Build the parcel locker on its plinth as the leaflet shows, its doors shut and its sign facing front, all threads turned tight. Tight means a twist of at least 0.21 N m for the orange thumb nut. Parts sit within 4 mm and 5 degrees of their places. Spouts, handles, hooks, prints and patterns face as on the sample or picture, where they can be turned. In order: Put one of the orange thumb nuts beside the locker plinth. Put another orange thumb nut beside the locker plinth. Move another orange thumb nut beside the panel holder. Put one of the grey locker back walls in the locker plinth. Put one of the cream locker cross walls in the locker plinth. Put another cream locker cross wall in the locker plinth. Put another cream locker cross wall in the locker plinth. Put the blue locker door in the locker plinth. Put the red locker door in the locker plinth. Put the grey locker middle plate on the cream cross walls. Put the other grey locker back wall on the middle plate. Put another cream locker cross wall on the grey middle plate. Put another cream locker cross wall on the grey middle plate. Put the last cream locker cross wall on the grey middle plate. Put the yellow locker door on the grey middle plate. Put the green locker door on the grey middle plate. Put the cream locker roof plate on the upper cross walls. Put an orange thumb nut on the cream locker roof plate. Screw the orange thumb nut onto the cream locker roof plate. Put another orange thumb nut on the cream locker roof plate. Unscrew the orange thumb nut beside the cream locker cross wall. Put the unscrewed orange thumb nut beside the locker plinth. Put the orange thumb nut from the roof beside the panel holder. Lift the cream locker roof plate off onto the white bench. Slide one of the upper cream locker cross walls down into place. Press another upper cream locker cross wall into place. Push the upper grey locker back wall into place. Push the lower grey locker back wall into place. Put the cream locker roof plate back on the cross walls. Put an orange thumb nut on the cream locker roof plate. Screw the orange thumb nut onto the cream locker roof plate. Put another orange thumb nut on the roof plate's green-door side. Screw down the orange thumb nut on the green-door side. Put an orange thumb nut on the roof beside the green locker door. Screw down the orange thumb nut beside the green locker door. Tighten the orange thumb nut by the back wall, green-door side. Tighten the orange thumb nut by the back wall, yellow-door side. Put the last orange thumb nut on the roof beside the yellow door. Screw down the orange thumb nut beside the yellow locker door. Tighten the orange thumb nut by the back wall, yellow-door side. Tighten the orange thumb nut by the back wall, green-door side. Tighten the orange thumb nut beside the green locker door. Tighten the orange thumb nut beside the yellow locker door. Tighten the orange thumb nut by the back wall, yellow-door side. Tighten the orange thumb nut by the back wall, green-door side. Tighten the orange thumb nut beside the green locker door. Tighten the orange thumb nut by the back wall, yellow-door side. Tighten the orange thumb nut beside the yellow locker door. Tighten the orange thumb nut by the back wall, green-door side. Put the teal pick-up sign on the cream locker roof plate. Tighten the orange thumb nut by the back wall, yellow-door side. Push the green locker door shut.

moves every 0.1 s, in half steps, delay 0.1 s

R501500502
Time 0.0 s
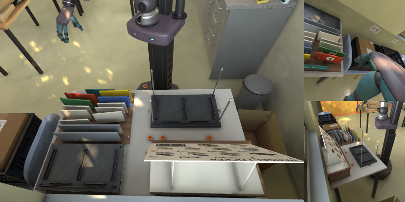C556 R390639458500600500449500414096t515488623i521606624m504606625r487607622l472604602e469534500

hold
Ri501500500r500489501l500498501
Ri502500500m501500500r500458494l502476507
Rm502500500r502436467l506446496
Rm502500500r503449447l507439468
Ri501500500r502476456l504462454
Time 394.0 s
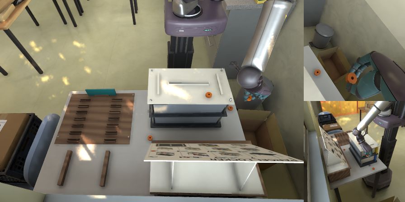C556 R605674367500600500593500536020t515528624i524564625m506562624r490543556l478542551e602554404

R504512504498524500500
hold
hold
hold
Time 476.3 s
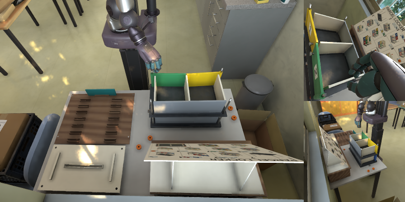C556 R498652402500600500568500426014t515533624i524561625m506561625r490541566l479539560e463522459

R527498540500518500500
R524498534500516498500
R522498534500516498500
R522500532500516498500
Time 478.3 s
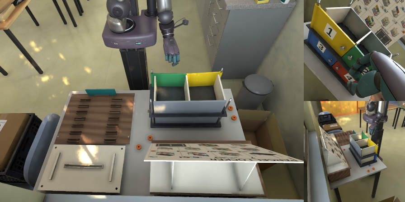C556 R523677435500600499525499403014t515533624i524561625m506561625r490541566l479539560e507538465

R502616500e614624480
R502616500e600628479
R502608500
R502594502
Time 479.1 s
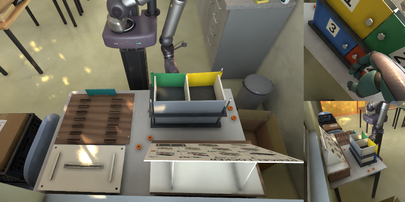C556 R524710435500600500525500403014t515533624i524561625m506561625r490541566l479539560e536574460

hold
hold
R484498500
R478498500
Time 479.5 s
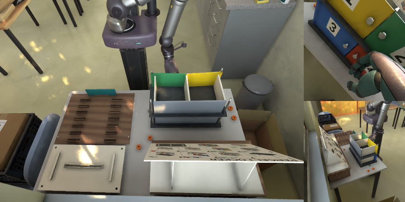C556 R524710435500600500525500403014t515533624i524561625m506561625r490541566l479539560e536574460

R478498500
hold
hold
hold
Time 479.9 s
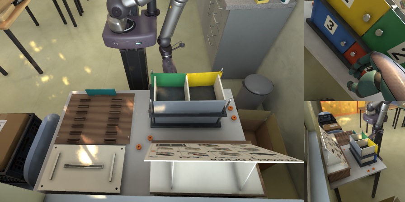C556 R522710435500600500525500403014t515533624i524561625m506561625r490541566l479539560e536575459

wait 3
R498500500
hold
hold
R512500500
R528500500
R542500501
R546500499
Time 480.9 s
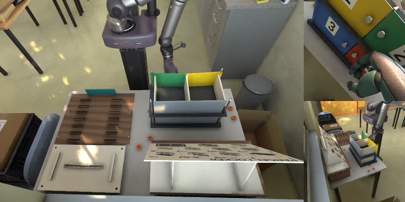C556 R525710435500600500524500403014t515533624i524561625m506561625r490541566l479539560e536574460

R544498499
R540498499
R526498498
hold
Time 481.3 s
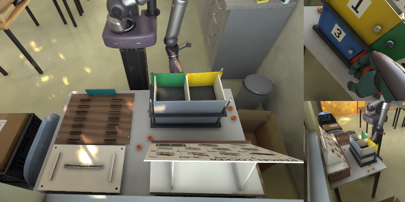C556 R532710434500600500524500403014t515533624i524561625m506561625r490541566l479539560e535572461

R502500500
hold
hold
R498496500
R498482500e500482506
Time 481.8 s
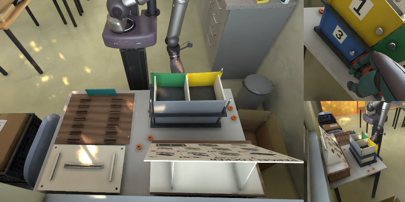C556 R533710434500600500525500403014t515533624i524561625m506561625r490541566l479539560e535572461

R498464500e500464506
R498446500e498446506
R498438500e496438502
R498438500e496438502
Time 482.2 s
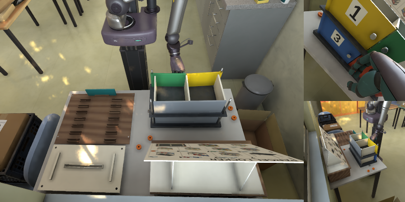C556 R533703434500600500525500403014t515533624i524561625m506561625r490541566l479539560e535564462

R498440500e498440502
R496446500e500446500
R498448500e500448500
R498458500e504458500
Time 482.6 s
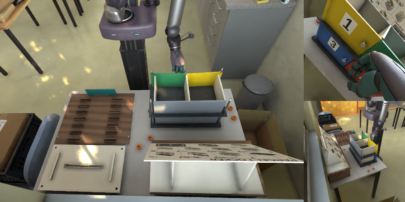C556 R533693434500600500525500403014t515533624i524561625m506561625r490541566l479539560e534555462

R498472500e508474500
hold
hold
hold
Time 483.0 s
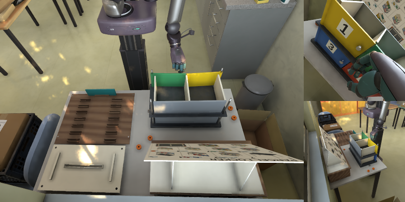C556 R533690434500600500524500403014t515533624i524561625m506561625r490541566l479539560e535552462

hold
R498472502502496500500t500490500i500509500m500510500
R498444502500492500500t500478500i500521500m500522500
R498416500500488500500t500478500i500521500m500521500
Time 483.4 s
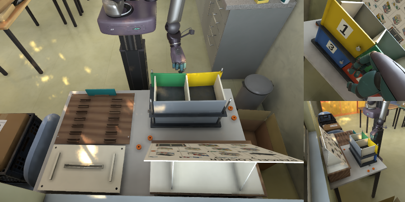C556 R533686434500600500526500403032t515524625i524570626m506571625r490541566l479539560e533548462

R496402500500484500500
R498394494500482500500t500494500
R498398490500480500500
R500418480500476500500
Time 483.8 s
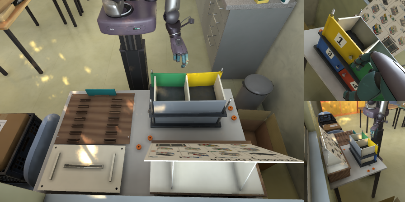C556 R533671434500600500534500406060t515509624i524584625m506584625r490541566l479539560e525535463

R502446474500468500500
R504470468500462500500
R504484466500456500500
R504492464500454500500
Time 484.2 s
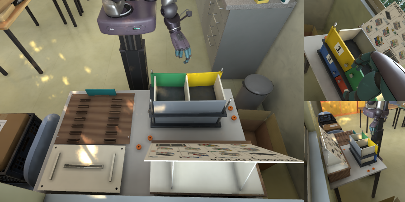C556 R534662429500600500554500416060t515509625i524584625m506584625r490541566l479539560e514523456

R503498462500454500500
R503502460500454500500
R505504458500454498500
R505506456502452498500
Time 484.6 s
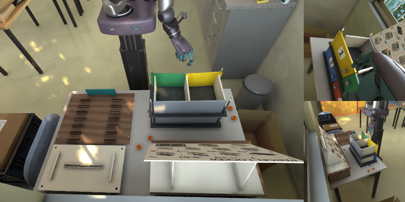C556 R535662422499600500574500433060t515509625i524584625m506584625r490541566l479539560e510523442

R505506456502452498500
R505506456500452500500
R505506458500452500500e457510423
R505506458500452498500e453512425
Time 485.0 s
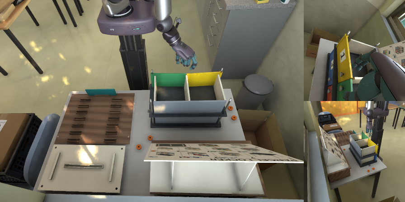C556 R536664415499600500590500456060t515509625i524584625m506584625r490541566l479539560e503524428

R505506458500454498500e445514423
R503506462500456498500e445516425
R502510468500460500500e449520431
R500518476500472500500
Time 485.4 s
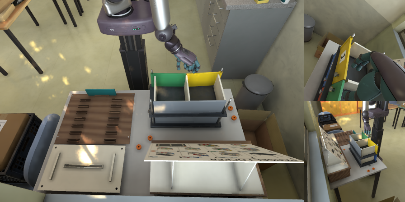C556 R537665408500600500598500481060t515509625i524584625m506584625r490541566l479539560e494527416

R500526486500484500500
R498522494
hold
hold
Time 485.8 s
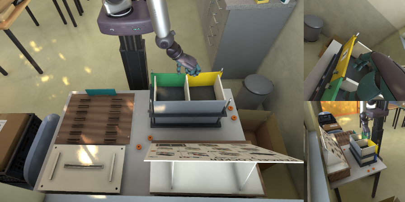C556 R537669406500600500599500488060t515509625i524584625m506584625r490541566l479539560e493531411

R498498502
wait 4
R498498504
hold
hold
hold
R500510502
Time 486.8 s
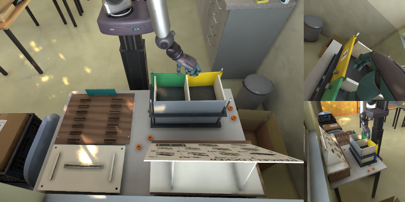C556 R537669406500600500599500488060t515509625i524584625m506584625r490541566l479539560e493531411

R500522500
R500528502500502500500
R500526504
R500516508
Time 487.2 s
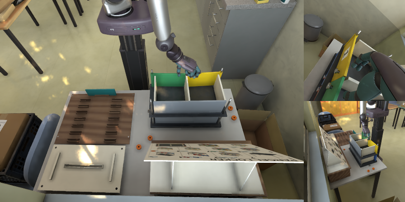C556 R538673406500600500599500487060t515509625i524584625m506584625r490541566l479539560e496534409

R500508510
R498502510
R498500510
R498500510
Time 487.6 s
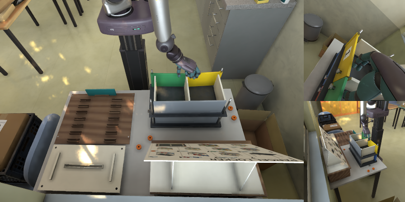C556 R538674407500600500599500487060t515509625i524584625m506584625r490541566l479539560e498535410

R498498510
R498498510
R498498510
hold
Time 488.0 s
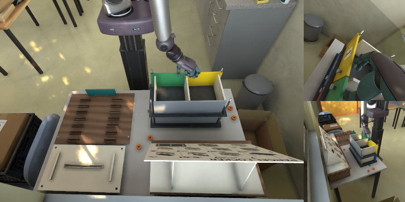C556 R538674408500600500599500487060t515509625i524584625m506584625r490541566l479539560e499535410

hold
hold
hold
R498484496
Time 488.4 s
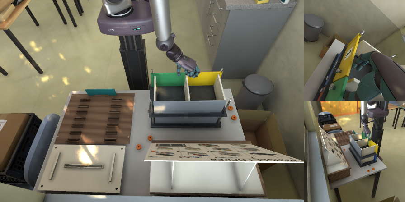C556 R538674409500600500599500487060t515509625i524584625m506584625r490541566l479539560e499535410

R498466490
R498438486
R498418486
R496414488
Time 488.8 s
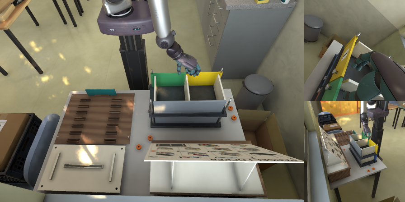C556 R538666406500600500599500487060t515509625i524584625m506584625r490541566l479539560e492528412

R498426492
R496452496
hold
hold
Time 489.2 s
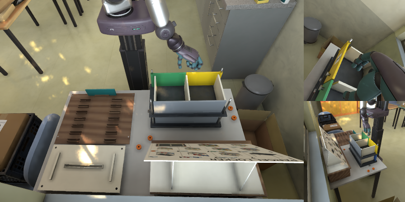C556 R538656405500600500599500487060t515509625i524584625m506584625r490541566l479539560e483521415

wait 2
Ri500502500
Rt500495501i498507501m499490497
Rt500487500i495514500m499471481
Rt500482499i494515499m499464463
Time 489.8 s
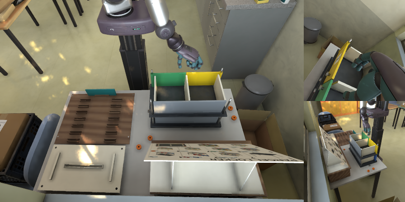C556 R538656405500600500599500487062t515506625i523589626m506578623r490541566l479539560e482521415

Rt500484498i494514498m500472460
Ri498509498m500489471
Ri497504499m501496488
Rm501498493
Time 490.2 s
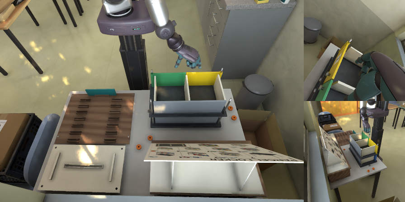C556 R538656405500600500599500487071t515489623i517605624m505545582r490541566l479539560e482521415

Rm501499496
R484500492500504500500t500511502i500488502
R458504473500512500500
R427510451500522500500t500513500i500487500e482500490
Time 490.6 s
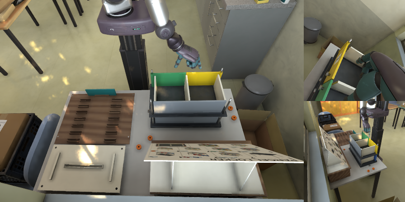C556 R537656404500600500599500486063t515493624i515599625m506543575r490541566l479539560e481521415

R403514433500530500500t500510496i500489492e472502484
R389516422500534500500t500509492i500489487
R383516420498536500500t500511485i501489484
R381516418498538500500t500510486i501490489
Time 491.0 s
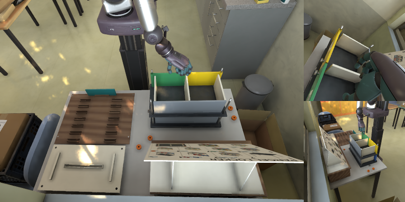C556 R521659393500600501595500469040t515508619i515582616m506543575r490541566l479539560e475522411

R381516418498538500500t501511490i501490495
R381516418500536500500t500504497i499501500
R381516418500536500500t501507497i501496498m500500498r500500499l500500499
R381516418500536500500t501504499i501496500m500500499r500499500l501500500
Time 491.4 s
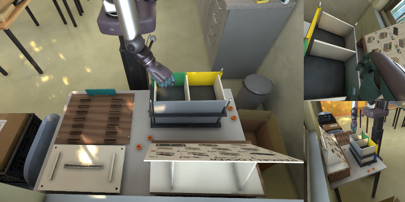C556 R502662379500600500586500450026t516519608i516575609m506543575r490541566l479539560e466525406

R381516418500536500500i501495499l501500500
R381516418500536500500t500502500m500500501r500500501l500500501
R381516418500538500500
R381516418498538502500
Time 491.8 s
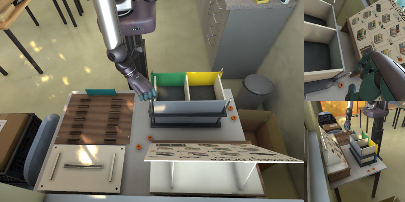C556 R482665365501600500574500433019t517523607i517570607m506543574r490540566l479539560e456528401

R383516418498536502500t500501499i500497499m500500499r500500499l500500499e456528477
R383518418498536502500t501501500i500500501m499500500r499500500l501500500e458532475
R383520418500538500500t500501500i500498500m500500499r500500499l500500499e456536475
R385524420500538500500i500501501m500500501r500500501l500500501
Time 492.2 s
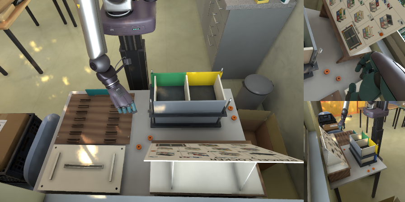C556 R462668350500600500558500418017t517524606i517569608m506543574r490540566l479539560e448533397

R387526422500538500500l500500501
R389530422498538500500l501500500
R391534425498540500500
R393540427498540500500l500500499
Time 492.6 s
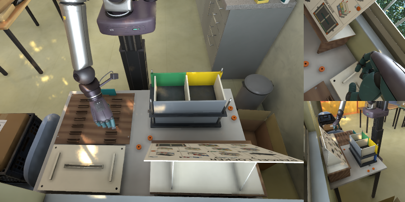C556 R446672339500600501541500409016t517525606i517569608m506543575r490540566l479539560e442539394

R395544429500540502500
R399550431500540502500
R403556431500542502500
R409564435498538500500
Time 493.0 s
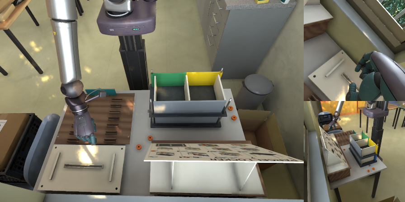C556 R428679326500600501519501402017t517525606i517569608m506543575r490540567l479539559e435549390

R413572439498532500500
R421580445498522500500
R429590451
R441598459
